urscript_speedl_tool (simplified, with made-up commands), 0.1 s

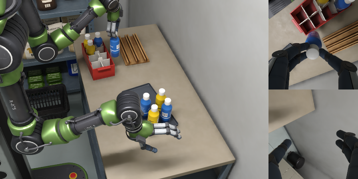R 137 915 647, 78 62 6, 62 -79 5, 100, tips 0 -59 146, 12 58 147, -12 58 147. L -68 905 1275, 0 100 -1, 31 0 95, 18, tips 0 19 144, 12 -16 146, -12 -17 146. Base. Camera 1153, 2 71 70, 100 -3 0

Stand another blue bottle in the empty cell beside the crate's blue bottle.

right: speedl(in_tool([0.000, 0.000, 0.000, 0.00, 0.00, 0.00]), a=5)
right: rq_move(53)
right: set_thumb([0.000, 0.000, 0.000])
right: set_index([0.000, 0.000, 0.000])
right: set_middle([0.000, 0.000, 0.000])
left: speedl(in_tool([0.213, 0.134, -0.004, -0.02, -0.07, -0.09]), a=5)
left: rq_move(248)
left: set_thumb([0.000, 0.000, 0.000])
left: set_index([0.000, 0.000, 0.000])
left: set_middle([0.000, 0.000, 0.000])
set_base([0.000, 0.000, 0.00])
